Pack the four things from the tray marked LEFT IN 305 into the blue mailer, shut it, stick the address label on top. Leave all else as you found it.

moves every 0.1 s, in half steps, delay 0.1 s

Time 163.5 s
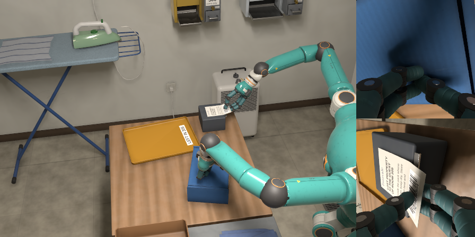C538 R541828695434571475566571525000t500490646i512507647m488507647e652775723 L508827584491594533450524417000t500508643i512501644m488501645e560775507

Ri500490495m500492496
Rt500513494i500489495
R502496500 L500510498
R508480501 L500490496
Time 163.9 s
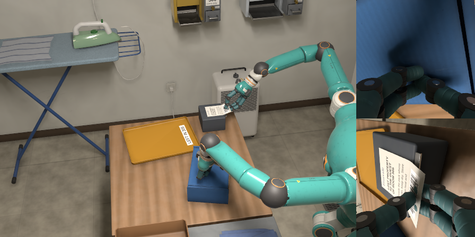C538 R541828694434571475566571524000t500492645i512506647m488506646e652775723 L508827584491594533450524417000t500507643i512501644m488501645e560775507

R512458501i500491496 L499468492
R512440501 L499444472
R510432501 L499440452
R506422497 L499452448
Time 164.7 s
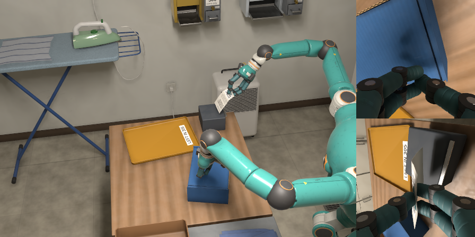C538 R543804690435571472565571528000t500493645i512505646m488506646e654772722 L508813572491594532450524417000t500508643i512501644m488501645e564770500

R461496387498454500500 Lt500503501i500498501m500498501
R459500381498452500500 Li500498501
R459504381500452500500
R459504381500454502500
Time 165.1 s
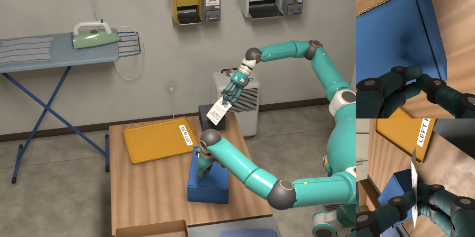C538 R535802666449571452552570548000t500493645i512505646m488506646e635770719 L508813572491594532450524417000t500510644i512500645m488499645e564770500

R461502381498454502500e397504452 Lt500498500i500501500m500501500
R461502381498454500500e396504440 Lt500494498i500504498m500505498
R459500381500454500500e392508426 Lt500491496i500507497m500507497
R459502381500454500500e393512412 Lt500494497i500504497m500504497
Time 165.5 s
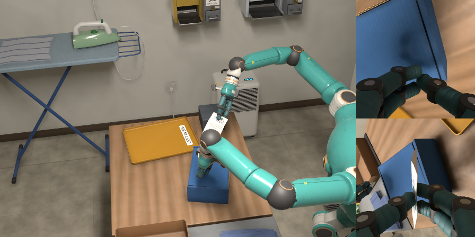C538 R527803640468571437532571563000t500493645i512505646m488506646e613771709 L508813572491594532450524417000t500509644i512500645m488500645e564770500

R459504381500454500500 Lt500502500i500499500m500499500
R461502383498456502500 Lt500503501i500498501m500498501
R461502389498458502500 Lt500502501
R469502409500464502500
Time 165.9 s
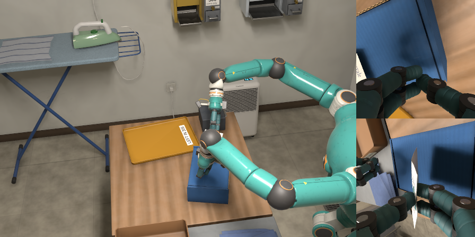C538 R519803614492571430509571570000t500493645i512505646m488506646e590775687 L508813572491594532450524417000t500510644i512499645m488499645e564770500

R477502432500474500500 Lt500497499i500503499m500503499
R486500463500486500500 Lt500492497i500506497m500506497
R495500488 Lt500491496i500507497m500507496
Lt500497499i500502499m500502499
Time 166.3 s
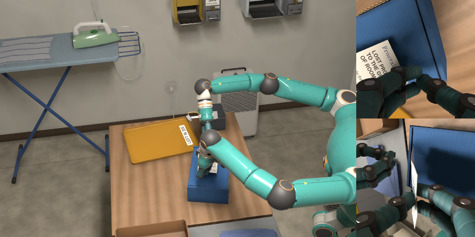C538 R514803599507571430494571570000t500493645i512505646m488506646e580777663 L508813572491594532450524417000t500509644i512500645m488500645e564770500

Lt500503501i500498501m500498501
hold
Lm500499500
R500510502 Lt500499499i500501499m500501499
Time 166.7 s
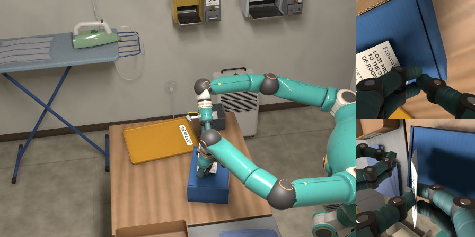C538 R514803599507571430494571571000t500493645i512505646m488506646e580777663 L508813572491594532450524417000t500510644i512499646m488499646e564770500

R501526506 Lt500494498i500504498m500504498
R501540512 Lt500491496i500507497m500507497
R502542516 Lt500493497i500505498m500505498
R504540518 L501504510t500501500i500499500m500499500
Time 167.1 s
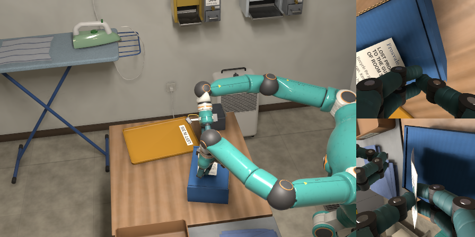C538 R514808600507571430494571571000t500493645i512505646m488506646e580779666 L508813572491594532450524417000t500508644i512500645m488500645e564770500

R504538518 L505512532t500503501i500498501m500498501
R504536520 L507524552t500502501
R502534520 L508532562
R502532516 L507534556500498500500t500497499i500503499m500503499
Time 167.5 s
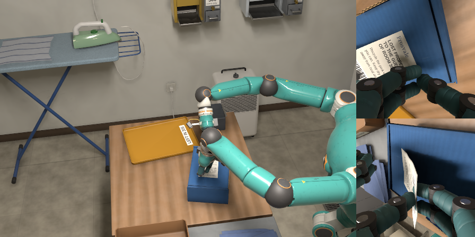C538 R515816604507571430494571570000t500493645i512505646m488506646e581784671 L509816578491594532450524417000t500510644i512499646m488499646e562771504

R501528512 L506536542t500492496i500506497m500506497
R501522510 L502538526t500491495i500507496m500507496
L501534514t500497499i500502499m500502499
L500528504t500503501i500498501m500498501
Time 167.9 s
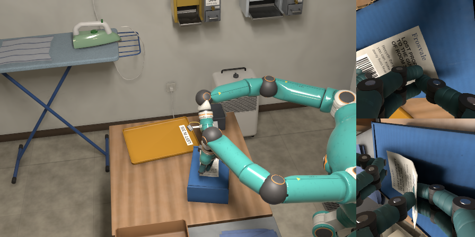C538 R515822607507571430494571570000t500493645i512505646m488506646e582787674 L510824587491594532451524416000t500508643i512500645m488500645e560774509

L500522500
L498518498t500501500i500499500m500499500
L498520498t500496499i500503499m500504498
Lt500492497i500506498m500507497
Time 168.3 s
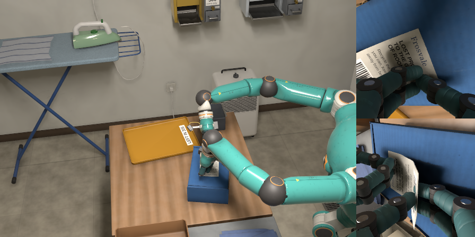C538 R515822607506571430494571570000t500493645i512506647m488505645e582787674 L510827588491594533451524417000t500509643i512500644m488499646e560776509

Lm500507497
L498516498
Rt500506497i500494498m500496499
Rt500501500i500499500m500499500
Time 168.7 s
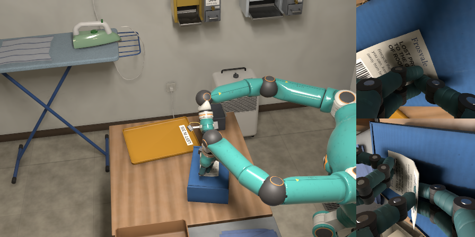C538 R515822607507571430494571570000t500493645i512506647m488505645e582787674 L510827589491594533451525417000t500507643i512501644m488501645e559776510

Rt500499500i500501500m500501500
Rt500497500i500503500m500503500
Rt500496500i500504500m500504500
Rt500493500i500509500m500508500
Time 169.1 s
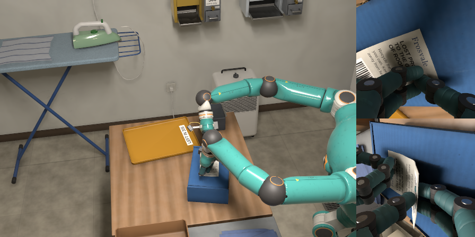C538 R515822607507571430494571570000t500491645i512507647m488507646e582787674 L510827589491594533451525417000t500507643i512501644m488501645e559776510

Rt500493500i500510499m500508500
Ri500509499
Ri500507500m500504501
Ri500505500m500503501
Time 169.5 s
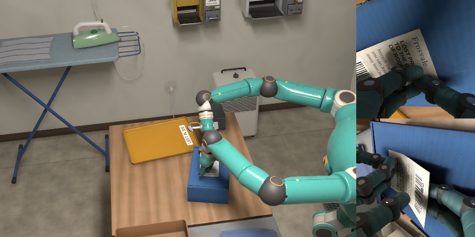C538 R516822607507571430494571570014t500484645i512515646m488516646e582787674 L510827588491594533451525417000t500507643i512501644m488501645e559776510

R499500506
R497498510m500501500
R495496515i500502500m500499500
R496496518i500501500m500498500
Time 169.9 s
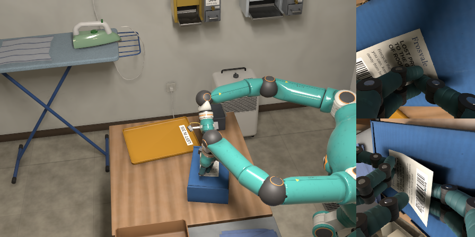C538 R516822607507571430493571570018t500483645i512518646m488518647e582787674 L510827588491594533451525417000t500507643i512500644m488501645e559776510

R496494522
R495492527i500501500
R493492531t500505500m500494500e505490508
R495494529e505492508
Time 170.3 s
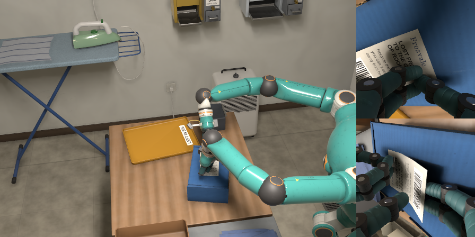C538 R515821611507571430494571570017t500483645i512519647m488517647e582787675 L510827589491594533451525417000t500507643i512500644m488501645e559776510

R495500535t500505500m500494500e505496512 Le502496496
R498512538t500505500m500494499
R497524534t500505500m500494499 Lt500499500i500502500m500501499
R497530526t500505500m500494500 Lt500504501i500499501m500498500
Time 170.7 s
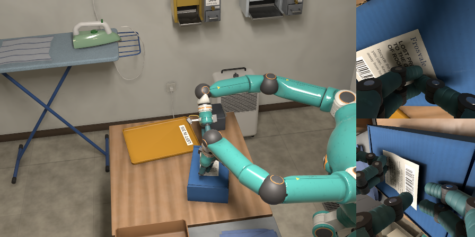C538 R515821618506571430494571570009t500489645i512519647m488510647e583786677 L510827589491594533451525417000t500507643i512500644m488501645e560775510

R498530518t500501500i500501500m500499500 Lt500503501
R497532512t500504498i500502501m500497499 Lt500499500i500502500m500502499
R499530506t500508496i500502501m500494497 Lt500494498i500506498m500506498
R498528504t500513494i500502501m500493497 Lt500493497i500507498m500507497
